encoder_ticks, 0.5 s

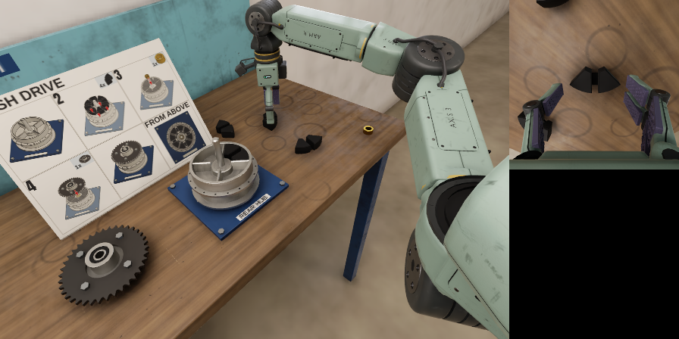R joints 47 105 -85 74 -76 98 -27, 815 -93 47, 0 0 -100, 82 -57 0, 91. Torso joints 594. Base. Camera 184 275 492, 67 -31 -67, -50 -86 -10
2587,3247,1078,2892,1178,3168,1744,91,594,0,0,2048

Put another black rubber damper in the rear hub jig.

2590,3232,1069,2905,1168,3154,1745,69,594,0,0,2048
